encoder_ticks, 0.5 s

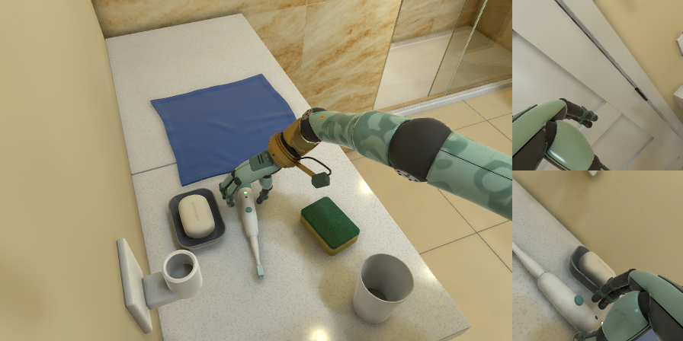R joints 97 56 -41 47 -80 58 72, 348 -582 25, 17 -3 -98, 97 -18 17, 42, tips 13 13 105, 18 67 106, 3 67 105. L joints 152 5 89 74 114 98 -110, 328 -24 401, 0 0 -100, -100 0 0, 81, tips 13 10 103, 18 -89 104, 3 -89 105. Torso joints 752. Camera 469 -168 593, -22 -63 -75, -94 34 -2
3156,2680,1586,2584,1134,2705,2868,42,13,13,105,18,67,106,3,67,105,3781,2105,3059,2887,3344,3162,799,81,13,10,103,18,-89,104,3,-89,105,752

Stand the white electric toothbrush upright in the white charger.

3120,2687,1614,2563,1140,2701,2870,31,13,19,104,18,61,105,4,62,105,3781,2105,3059,2886,3344,3162,798,81,13,10,103,18,-89,104,3,-89,105,752
